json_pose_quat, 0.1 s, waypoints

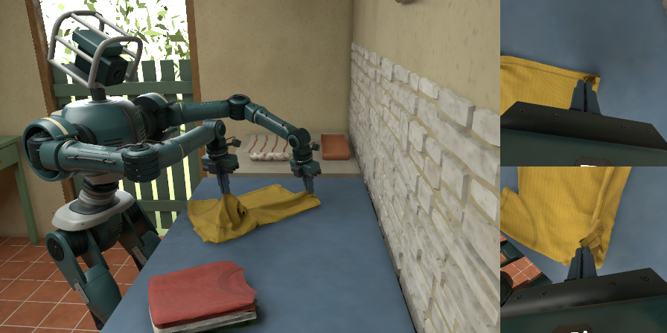R 388 136 937, 6 12 -99, 100 -2 5, 2. L 573 414 862, 10 22 -97, 90 -44 -1, 3. Base. Camera 1095 -943 1449, -47 82 -32, 88 48 -4
{"right": {"position": [0.388, 0.136, 0.937], "rotation": [0.025, -0.711, -0.700, -0.063], "gripper": 0.002}, "left": {"position": [0.573, 0.414, 0.862], "rotation": [0.067, -0.841, -0.527, -0.100], "gripper": 0.003}, "base": [0.000, 0.000, 0.000]}

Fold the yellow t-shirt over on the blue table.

{"right": {"position": [0.373, 0.142, 0.924], "rotation": [0.021, -0.690, -0.720, -0.065], "gripper": 0.004}, "left": {"position": [0.567, 0.417, 0.856], "rotation": [0.065, -0.842, -0.527, -0.098], "gripper": 0.004}}
